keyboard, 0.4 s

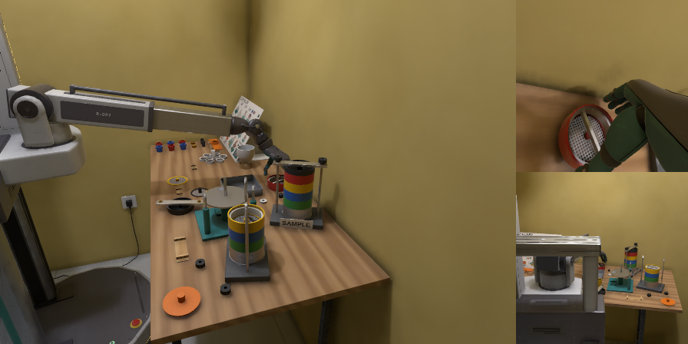R 95 539 1189, 0 100 0, 97 0 -26, 93, tips 14 -15 120, 21 105 119, 4 102 123, -13 99 119, -28 97 101. Base. Camera 1376, 0 40 91, 100 0 0

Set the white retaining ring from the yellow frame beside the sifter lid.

> r6 index 1 2 -2 middle 0 5 -3 ring 0 13 -5 little 0 8 -6
